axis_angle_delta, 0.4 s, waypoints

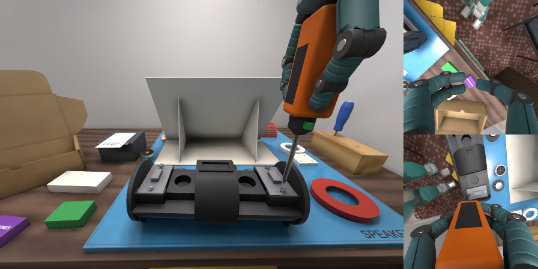R 355 -175 1054, -1 -1 -100, 93 -36 0, 35, tips 0 -29 145, 12 24 146, -12 24 146. L 336 252 998, 1 -1 -100, -63 77 -1, 15, tips 0 17 129, 12 -15 131, -12 -15 131. Base. Head -9 23. Camera 200 -15 1074, 91 -15 -39, -16 -99 0

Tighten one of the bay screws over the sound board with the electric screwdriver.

right position: 0.0 0.0 -0.5; rotation: -0.97 0.22 -0.07 0.2; gripper: 2.1; thumb: 0.0 3.1 -1.2; index: 0.0 -2.6 -1.1; middle: 0.0 -2.6 -1.0
left position: 0.0 0.0 0.0; gripper: 1.5; thumb: 0.0 0.0 0.0; index: 0.0 0.0 0.0; middle: 0.0 0.0 0.0
base: 0.0 0.0 0.0
